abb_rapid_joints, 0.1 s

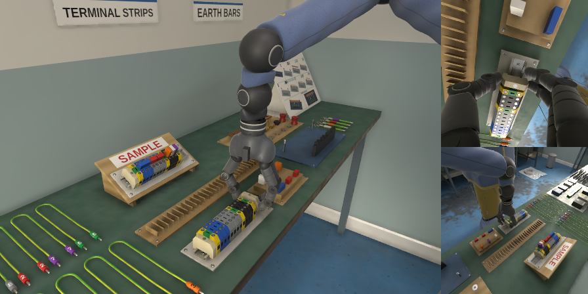R joints 118 44 -123 131 -68 8 -24, 573 -228 42, -1 0 -100, -96 -29 1, 46, tips 0 -35 177, 15 29 177, -15 37 178. Torso joints 573. Camera 203 308 473, 60 -68 -41, -75 -66 1
MoveAbsJ [118.4,44.1,-123.1,131.2,-68.1,7.5,-24.4], vmax, fine, tool0;
g_MoveTo 45.8;
Set_thumb [0.0,-35.5,176.7];
Set_index [15.2,28.6,177.1];
Set_middle [-15.2,37.0,178.3];
Set_torso [572.6];

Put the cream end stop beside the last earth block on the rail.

MoveAbsJ [117.6,42.8,-123.0,130.9,-68.2,7.1,-24.6], vmax, fine, tool0;
g_MoveTo 28.1;
Set_thumb [0.0,-22.5,173.7];
Set_index [15.2,23.7,176.1];
Set_middle [-15.2,23.0,175.3];
